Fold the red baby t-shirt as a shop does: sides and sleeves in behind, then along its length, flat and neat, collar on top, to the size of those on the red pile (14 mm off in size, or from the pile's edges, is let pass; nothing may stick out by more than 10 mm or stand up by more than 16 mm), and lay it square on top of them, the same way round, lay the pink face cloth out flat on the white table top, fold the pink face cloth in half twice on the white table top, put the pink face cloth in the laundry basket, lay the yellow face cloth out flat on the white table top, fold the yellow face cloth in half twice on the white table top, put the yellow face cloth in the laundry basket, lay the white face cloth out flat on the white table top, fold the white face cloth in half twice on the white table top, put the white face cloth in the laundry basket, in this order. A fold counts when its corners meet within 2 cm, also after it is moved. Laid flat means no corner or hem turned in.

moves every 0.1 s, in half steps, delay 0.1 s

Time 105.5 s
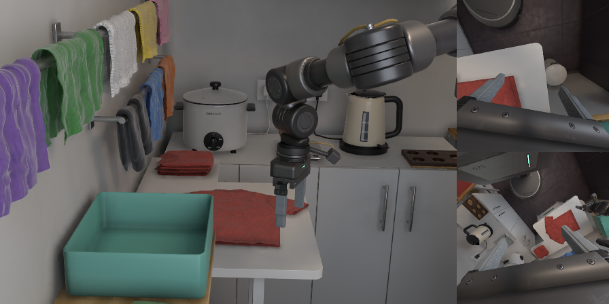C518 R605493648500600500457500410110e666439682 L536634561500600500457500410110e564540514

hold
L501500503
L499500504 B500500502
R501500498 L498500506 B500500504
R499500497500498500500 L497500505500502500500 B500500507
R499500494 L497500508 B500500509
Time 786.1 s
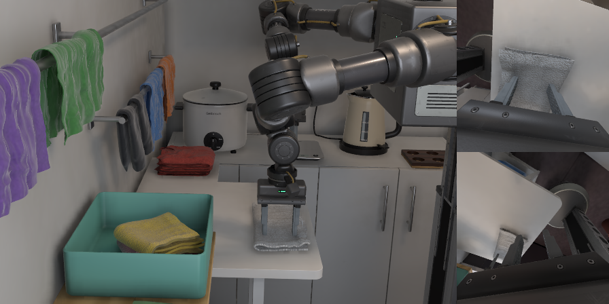C518 R544631672499595469579519559040e540545751 L533658588500600500400500502060e525559536

L498512499
L501512498
L501512498
L500498500
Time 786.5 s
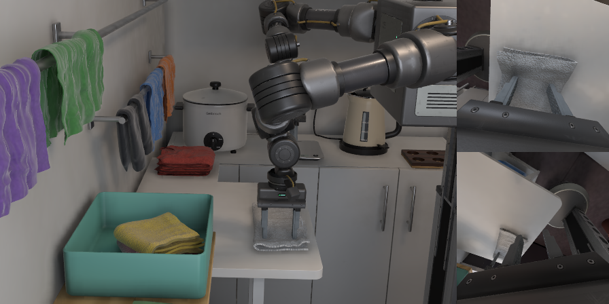C518 R545631672499595469579519559040e540545751 L533660588500600500400500502060e525561536

hold
hold
hold
hold
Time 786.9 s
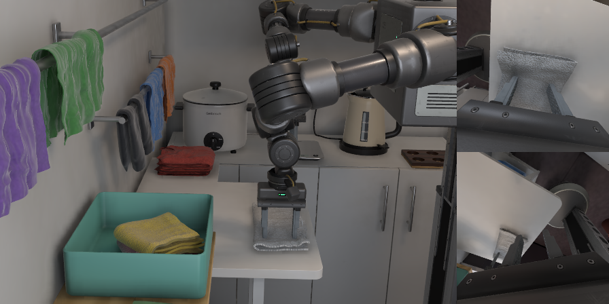C518 R544632672500595469579519559040e540545751 L533659588500600500400500502060e525561536

hold
L501500498
L501502498503502499500
L500502493
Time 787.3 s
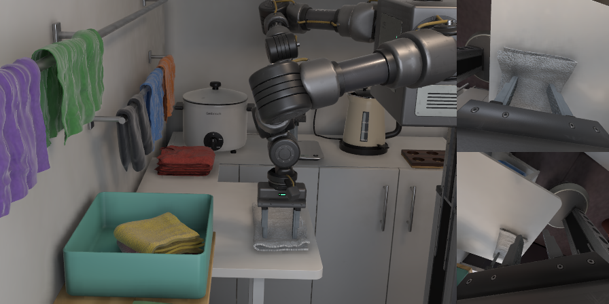C518 R545631672499595469579519559040e540545751 L533659588500600500400500502060e525561536

L499502484
L496502478
L494502474
L492502470
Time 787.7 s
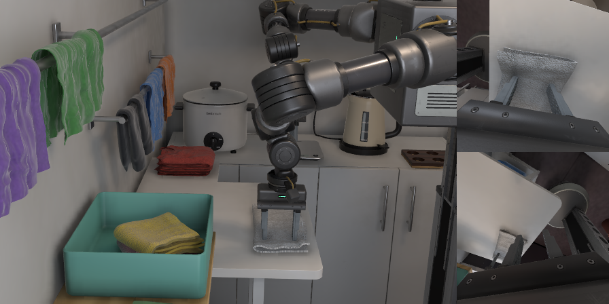C518 R545631672499595469579519559040e540545751 L533659585500600501400500503060e526561532

L491502464
L490504462
L490502459499498502500
L491502457
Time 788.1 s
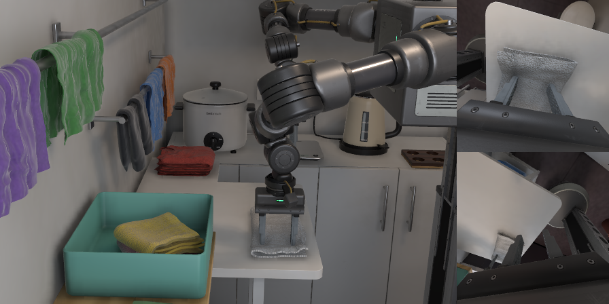C518 R545631672499595469579519559040e540545751 L531660579500600501400500503060e529560526

L489502456
L488504458
L488502458
L490502459
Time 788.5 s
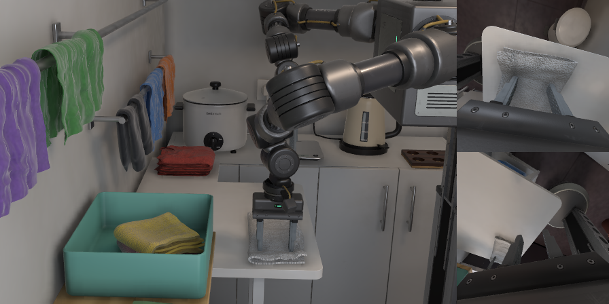C518 R545631672499595469579519559040e540545751 L529660571499600501400499502060e533559519

L490502459
L490502462500498500500
L491502464
L490504469
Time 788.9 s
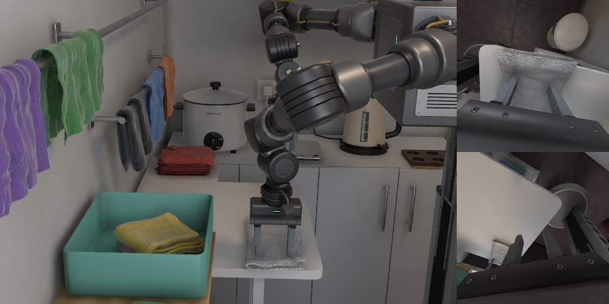C518 R545631672499595469579519559040e540545751 L528660563500600501400500502060e536558513

L492502473
L495502479
hold
hold
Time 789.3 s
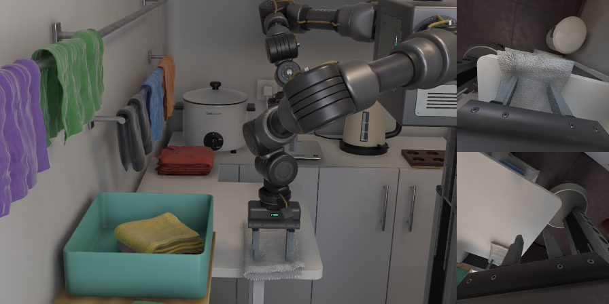C518 R545631672499595469579519559040e540545751 L527660559500600501400500502060e539557509

hold
L499470497498510499500
L499444494497520501505
L500446490504526505500
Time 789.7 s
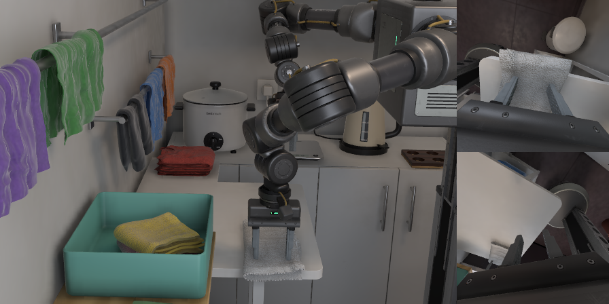C518 R544632672500595469579519559040e540545751 L526656558500600500400500505060e539556508

L503470485510528510508
L505488482515528513500
L505492482517530514504
L505492482517530514500
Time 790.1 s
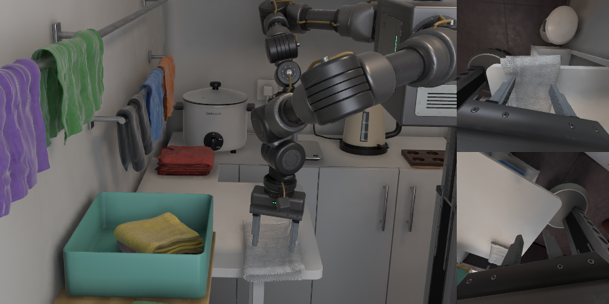C518 R545631672499595469579519559040e540545751 L527651556494600508403492524072e545552501

L504490483515530513505
L504490483515528513500
L507490483516528511504
L506490480518530513500
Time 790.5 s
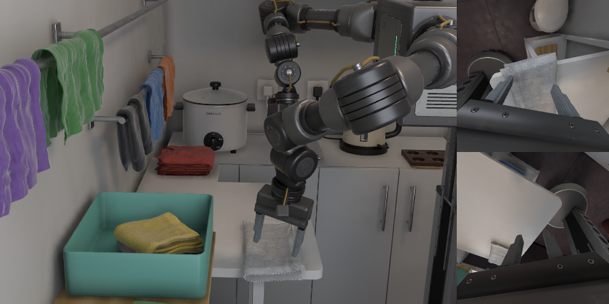C518 R544631672500595469579519559040e540545751 L528649552488597520411481541081e557552490

L508492481518530513504
L505492482517530514500
L506490485517530514504
L507488483517530514500
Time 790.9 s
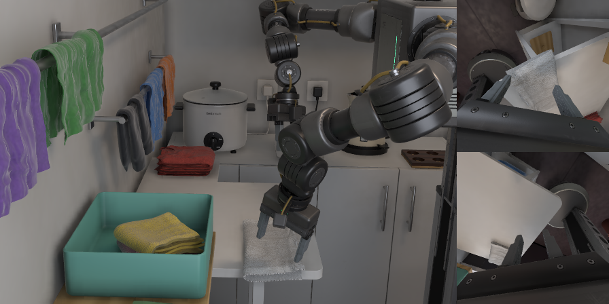C518 R545631672499595469579519559040e540545751 L529647549485593534423468555089e570552482

L509492484517528514500
L506502487520528514500
L503514492523528516500
L500522493525528517500
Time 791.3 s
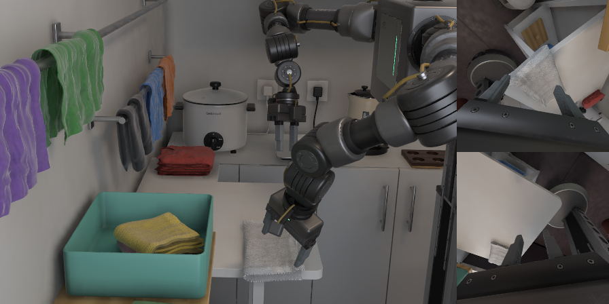C518 R545631672499595469579519559040e540545751 L531646546485586548438454564089e580552478

L500524493526526518500
L501522496526526518500e499512502
L503522495526526518500e495514504
L502520494526526518500
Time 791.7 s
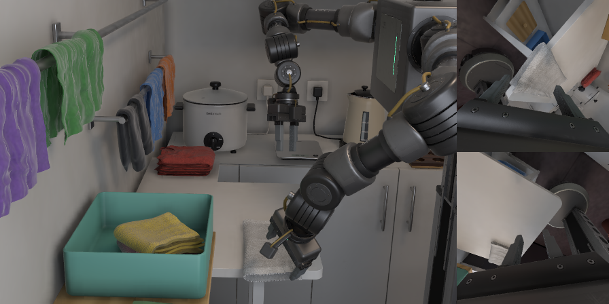C518 R545631672499595469579519559040e540545751 L531651545485575565457436564089e583555477

L505522493525526517500
L502522494525526517500
L505522493525526517500
L503522492526526518500
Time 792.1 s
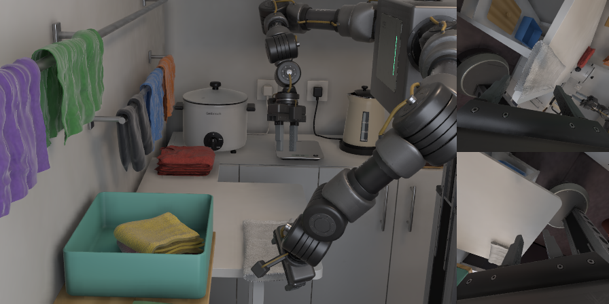C518 R545631672499595469579519559040e540545751 L531655543490561579476422558089e580560479

L505520493526526518500
L505520493526528518500
L506520492523526516500
L503514495515516510500
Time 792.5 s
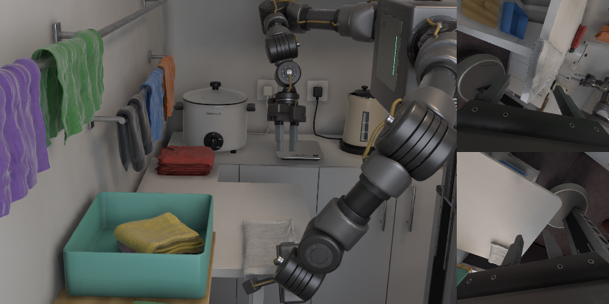C518 R545631672499595469579519559040e540545751 L532659542499545589496411545089e574568483

L501506498507506505500
hold
hold
hold
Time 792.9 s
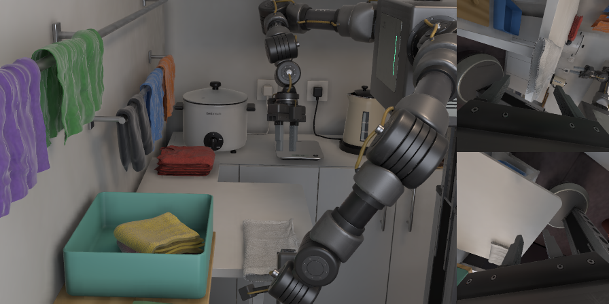C518 R544631672499595469579519559040e540545751 L532660541502541591502409541089e572572485

L503498524501500498497
L503498548
L504500564503500499500
L504498561503500499489
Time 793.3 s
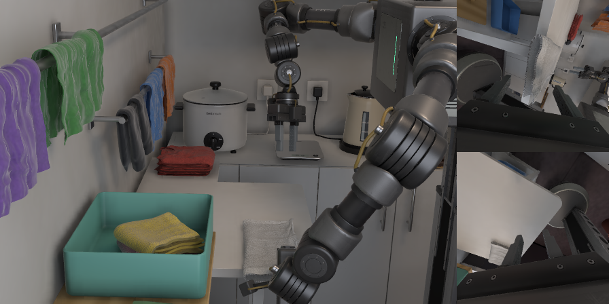C518 R544631672500595469579519559040e540545751 L533660547502540591501408540086e572572486

L503492538
L501486513503500499490
L501482496
L501482496503500499485
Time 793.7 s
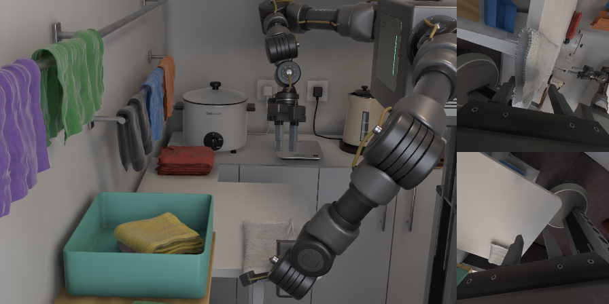C518 R544632672500595469579519559040e540545751 L533659553503539592501408539065e571573486

L499482497
L499484497502500501487
L501492496
L501504496500500500489
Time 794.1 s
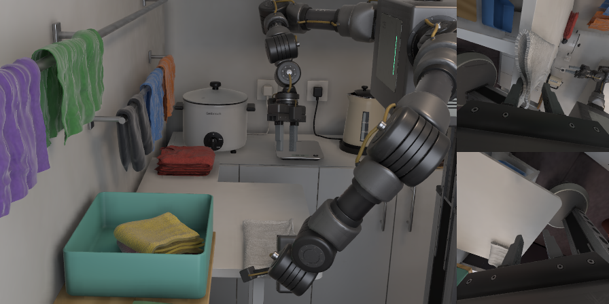C518 R544631672499595469579519559040e540545751 L533655553502538593501407538038e572571485

L501512496
L499514494500500500489
L499514494
L501514496500500500484
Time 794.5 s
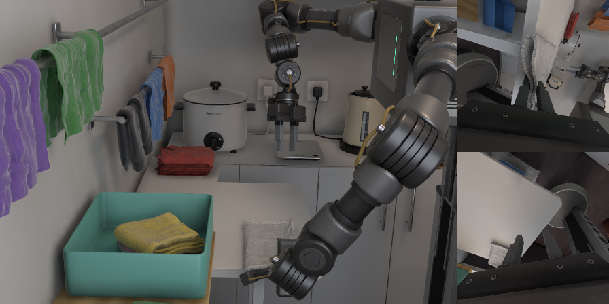C518 R544631672499595469579519559040e540545751 L533657552502538593501407538016e572572485

L501512496
L501510496
hold
L500504500
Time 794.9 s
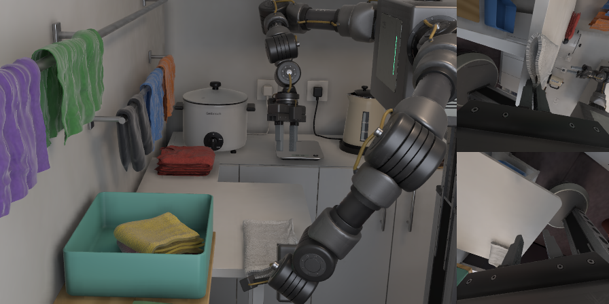C518 R544631672499595469579519559040e540545751 L533660551503538593501407538005e571573486

hold
hold
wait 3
L499484502487500501500
L498468503476502500500
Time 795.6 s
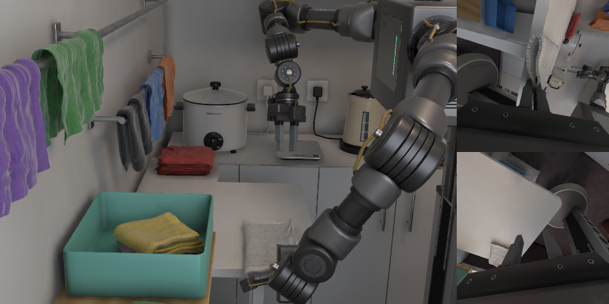C518 R545631672499595469579519559040e540545751 L533660551502538593501407538005e571574486

L500456507468502500500
L502458511467502502500
L503458517467500502500
L502460518466500500500
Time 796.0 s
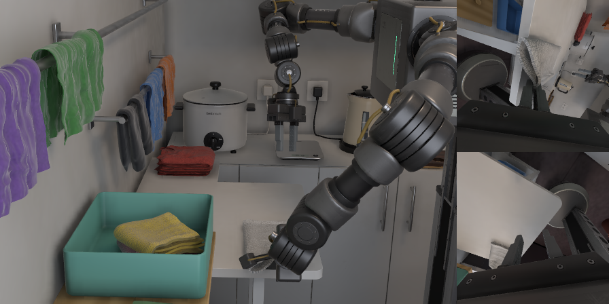C518 R544632672500595469579519559040e540545751 L533653552502554584502416554005e572562482

L502462521466500500500
L500464524466502500500
L501468530468502500500
L499468533468500500500
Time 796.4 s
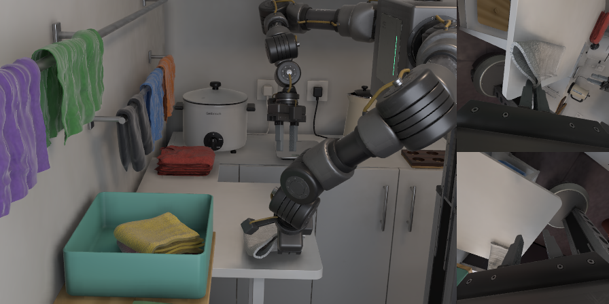C518 R545631672499595469579519559040e540545751 L533646556502571570502430571005e573554481

L502472536467500502500
L501474537467500502500
L501480540466500500500
L500482542466500500500
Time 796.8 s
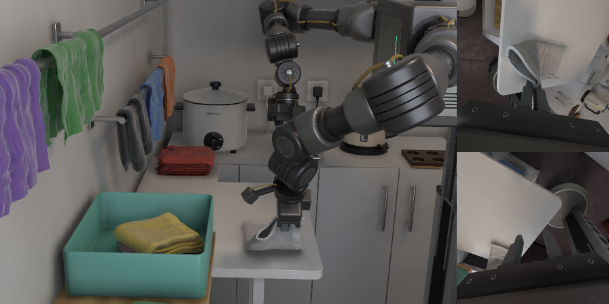C518 R545631672499595469579519559040e540545751 L533640563502584554502446584005e566549484

L501486544466500500500
L502488546467500502500
L501492547467500502500
L501496547468502500500
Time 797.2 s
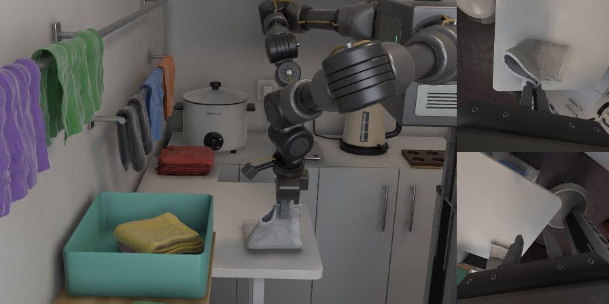C518 R544631672499595469579519559040e540545751 L534637571501594534502466594005e550544495

L502502546467500499500
L502504546466500500500
L501508544466500500500
L501510544467500502500e434484651
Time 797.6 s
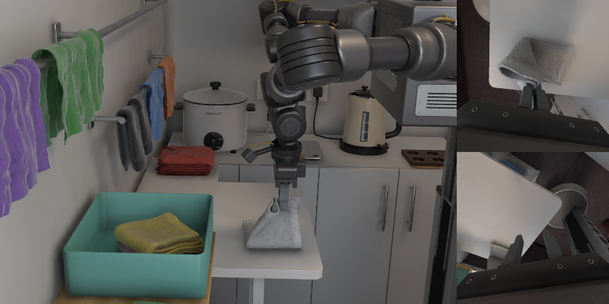C518 R544631672499595469579519559040e540545751 L534637580501599512503487599005e532540517

L502514543467500502500
L501518540466500500500
L503522538466500500500e470498655
L502526536466500500500
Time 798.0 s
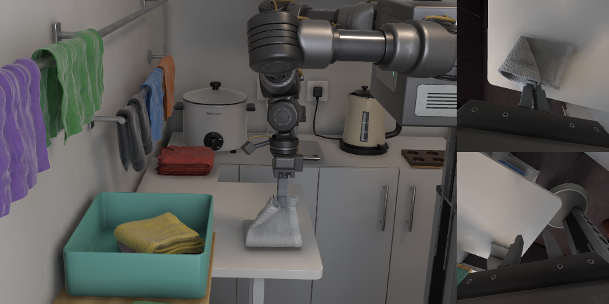C518 R544631672499595469579519559040e540545751 L534640588500600491503509600005e521538545

L500528534467500502500
L502532533467500502500e503524636
L502534528467500502500e511526632
L500534524467502502500
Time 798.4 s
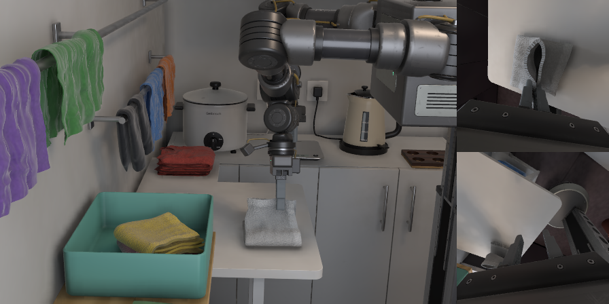C518 R544632672499595469579519559040e540545751 L534645595500595469503531595005e519541573

L501536520467500502500
L501536516469500503500
L502524511479500502500
L501510506
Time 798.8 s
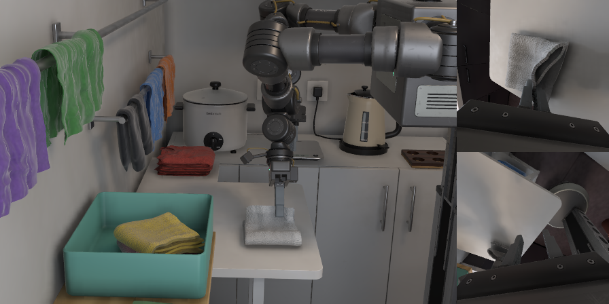C518 R545631672499595469579519559040e540545751 L534652599499586449502551586005e523549595

hold
hold
hold
hold
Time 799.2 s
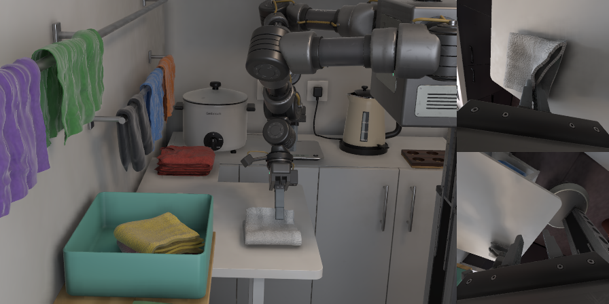C518 R545631672499595469579519559040e540545751 L534654600499584446502554584005e525551598

L501502503
L501506503498500499500
L501510503
L500508500497502501510
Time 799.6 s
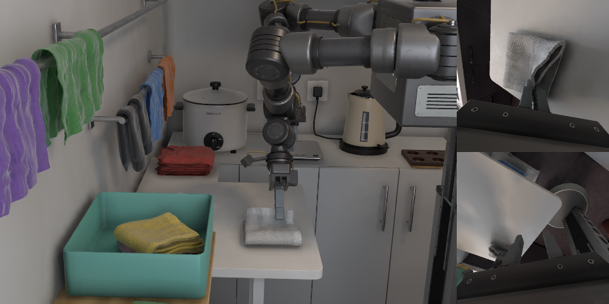C518 R544632672499595469579519559040e540545751 L534654601499584446502554584005e525552598

L501504498499502502505
L501498496500500500515
L500494493
L500494490
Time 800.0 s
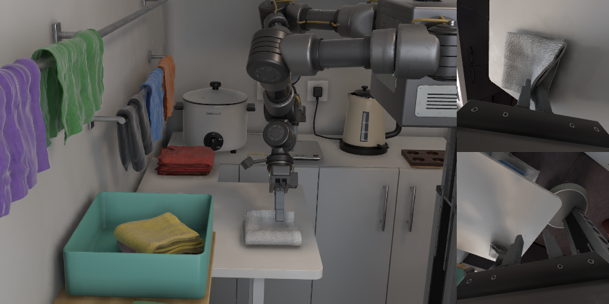C518 R544632672499595469579519559040e540545751 L534655600498584445503555584010e525553599

hold
L500500500
L501500513503500499500
L503500524507500500500
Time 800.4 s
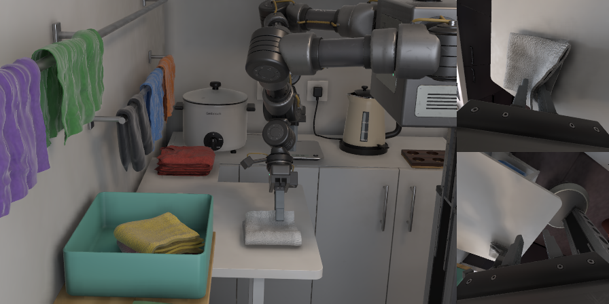C518 R544631672499595469579519559040e540545751 L534654599499584445503555584020e525552598

L501500530510500500500
L500500532510500500500
L500500532513500499500
L502500533517500500500
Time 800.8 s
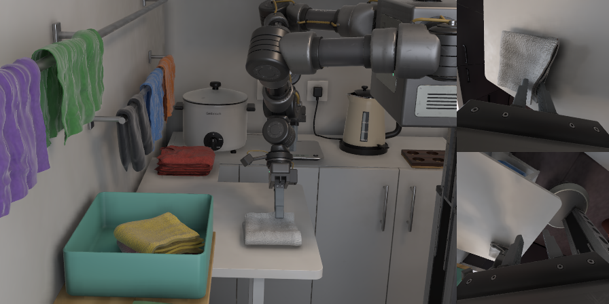C518 R545631672499595469579519559040e540545751 L534654605499587450503550587020e525552598

L503500534517500500500
L502496533519500501517
L508486523520500499500
L510476510520500499533
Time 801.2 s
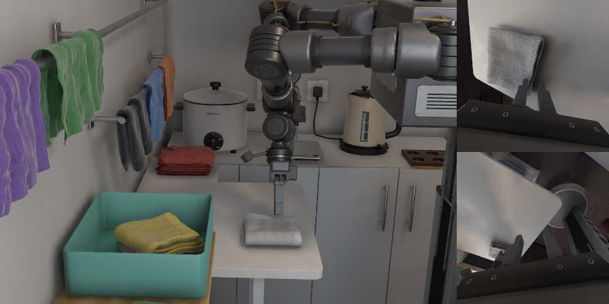C518 R544632672499595469579519559040e540545751 L535654611499592460503540592020e524550596

L515470503520500499500
L514470500520500499525
L516468501520500499500
L516470501520500499500
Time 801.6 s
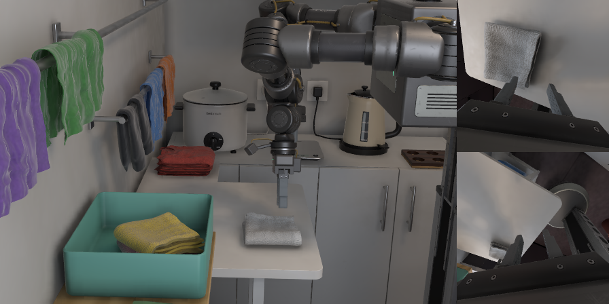C518 R544631672499595469579519559040e540545751 L537649613499596473503527596067e521545587

L510480500513500499500
hold
hold
L500500500
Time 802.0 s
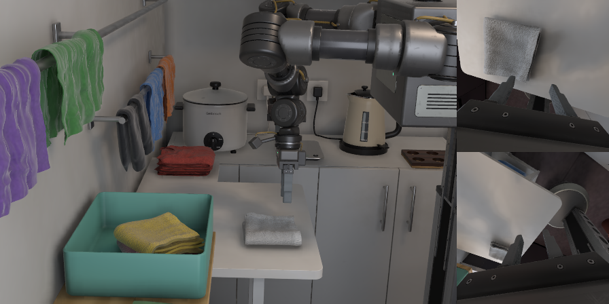C518 R545631672499595469579519559040e540545751 L539645613499598482503518598070e520542580

hold
hold
hold
hold
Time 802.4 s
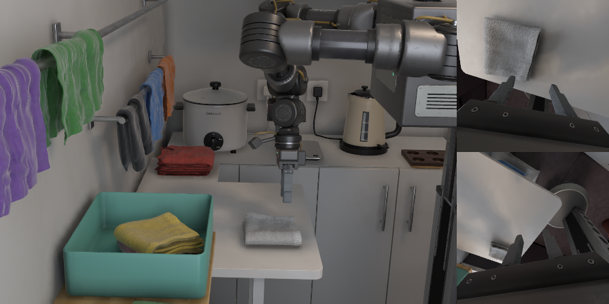C518 R544631672499595469579519559040e540545751 L539645613500598482503518598070e520542580

hold
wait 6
L482506470507500500500
L465510442516500499500e491498397
L452514418520500499500e495498360
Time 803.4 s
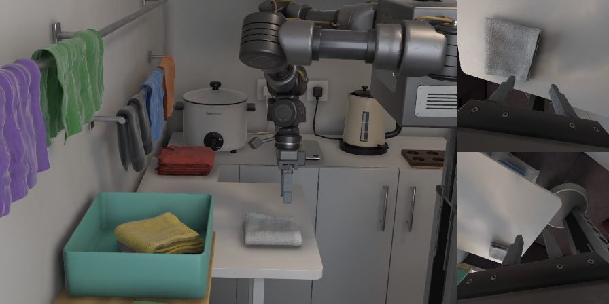C518 R545632672499595469579519559040e540545751 L538645612500599483503517598070e520542578

L452516418520500499500e504502364
L456528430519500501500
L464536450517500500500
L479528474
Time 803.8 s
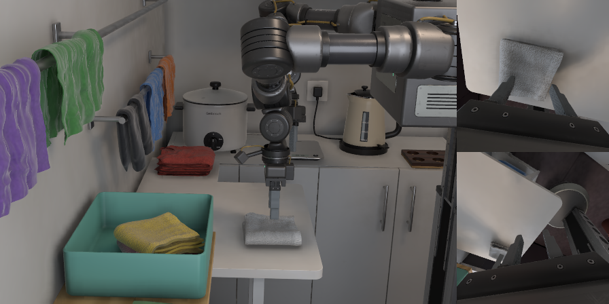C518 R544631672500595469579519559040e540545751 L529649596500600496503504600070e520543552

L491512489
hold
hold
hold
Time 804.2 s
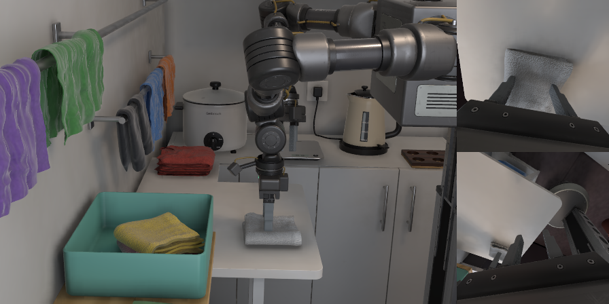C518 R544631672499595469579519559040e540545751 L526653593500600500503500600070e521546544

hold
hold
L500502500
L501508503
L501512503
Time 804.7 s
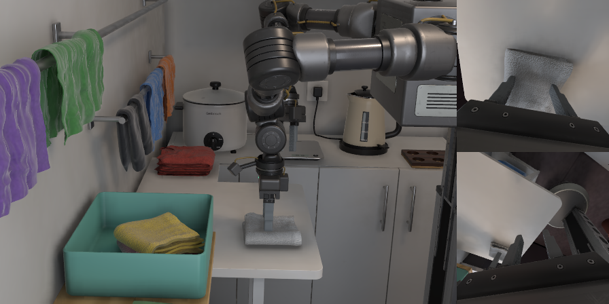C518 R544631672499595469579519559040e540545751 L526653593500600500503500600070e521546545

L500512500
L500512500
L500512500
L502514501
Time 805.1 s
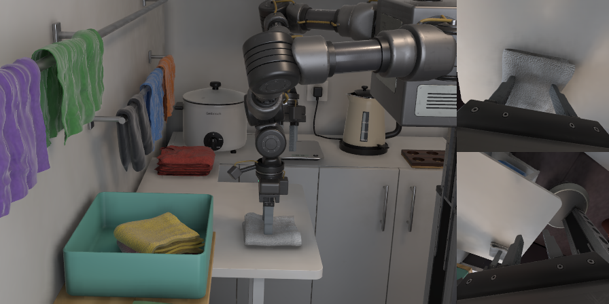C518 R544631672499595469579519559040e540545751 L526655593500600500503500600070e521548545

L500514500
L500514500500498500500
L500512500
L500500500500500500500
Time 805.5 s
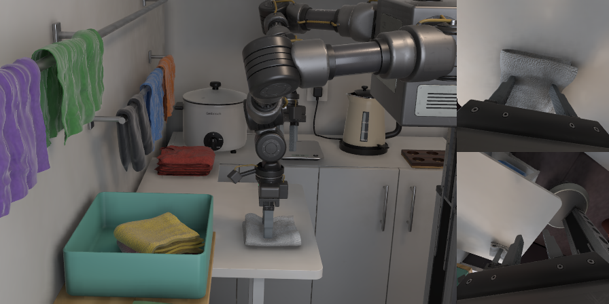C518 R545631672499595469579519559040e540545751 L526658593500600500503500600070e521550545

L500496500
hold
hold
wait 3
L501502498502500501500
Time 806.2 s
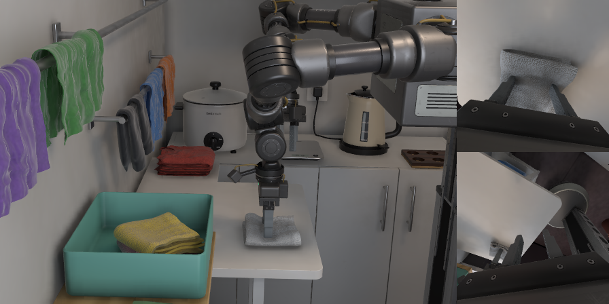C518 R545631672499595469579519559040e540545751 L526657593500600500503500600070e521550545

hold
L499502497502512501500
L501502496500528500500
L500502493499538502500
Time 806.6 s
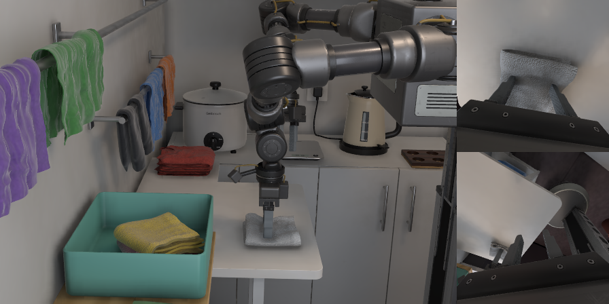C518 R545631672499595469579519559040e540545751 L526657593500600501508499600070e522550545

L501502488499542502500
L499502484500542500500
L498502479500544500500
L498502474500544500500
